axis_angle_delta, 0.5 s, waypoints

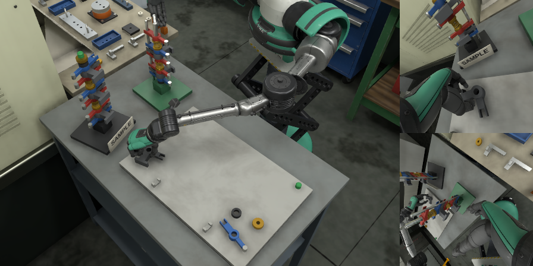R 404 -236 247, -2 99 -17, 40 -15 -90, 96, tips 15 -12 123, 21 106 124, 4 106 125, -13 107 122, -28 104 102. L 698 174 53, -1 0 -100, -69 72 1, 22, tips 15 -21 124, 15 -71 125, 6 -44 74, -10 -40 66, -22 -39 59. Base. Camera 918 925 1079, -31 -55 -77, -86 50 -1

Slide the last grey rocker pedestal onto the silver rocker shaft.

right position: 0.0 0.0 0.0; thumb: 0.0 0.0 0.0; ring: 0.0 0.0 0.0; little: 0.0 0.0 0.0
left position: 0.0 0.0 -1.6; rotation: -0.02 -0.93 0.36 0.2; gripper: 2.3; thumb: 0.0 0.1 0.0; index: 0.0 -0.2 0.0; middle: 0.0 0.0 0.0; ring: 0.0 0.0 0.1; little: 0.0 0.0 0.0
base: 0.0 0.0 0.0
